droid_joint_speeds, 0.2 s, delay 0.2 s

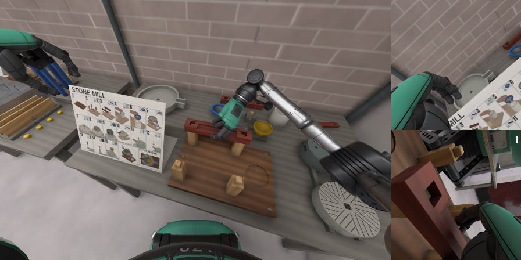R joints 59 32 -47 82 103 -102 -132, 474 -84 148, 15 52 -84, -96 27 0, 43, tips 15 18 124, 24 76 125, 7 76 125, -10 43 56, -22 42 51. L joints -5 75 45 125 92 -71 3, 444 329 381, 23 -11 -97, -88 41 -26, 50, tips 15 -14 124, 24 -79 126, 6 -79 126, -10 -40 66, -21 -39 59. Torso joints 225. Base. Head 0 42. Camera 145 0 551, 64 0 -77, 0 -100 0

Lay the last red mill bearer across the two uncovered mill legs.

[0.00, 0.00, 0.00, 0.00, 0.00, 0.00, 0.00, 0.39, 0.000, 0.005, 0.000, 0.000, 0.007, 0.000, 0.000, 0.000, 0.000, 0.000, -0.005, 0.020, 0.000, -0.006, 0.016, 0.00, 0.00, 0.00, 0.00, 0.00, 0.00, 0.00, 0.48, 0.000, 0.000, 0.000, 0.000, 0.000, 0.000, 0.000, 0.000, 0.000, 0.000, 0.000, 0.000, 0.000, 0.000, 0.000, 0.000, 0.000, 0.000, 0.00, 0.00, 0.00]
